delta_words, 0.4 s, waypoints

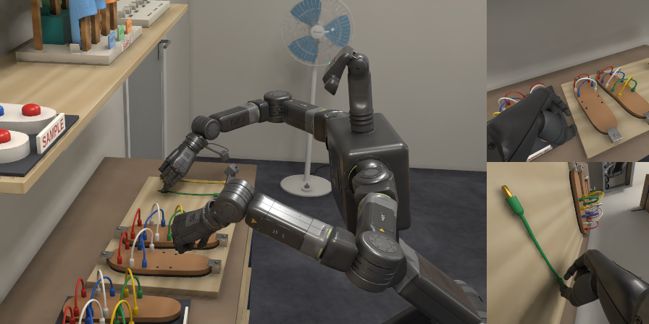R -214 870 1975, -61 79 6, -10 0 -100, 2, tips 15 34 123, 16 59 124, 6 44 74, -10 40 65, -21 39 59. L -93 760 1404, 5 88 47, 99 0 -10, 10, tips 15 -30 124, 15 -65 125, 6 -43 74, -10 -41 66, -21 -39 59. Base. Camera 911, 1 37 93, 100 -3 0

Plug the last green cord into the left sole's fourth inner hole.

R right 1 down 11 tipaway 0 close 2t501507498i501493498m500500498r500500498l500500499 L right 0 tipaway 0 open 1t500501500i500500500m500500500l500500500 B500500500
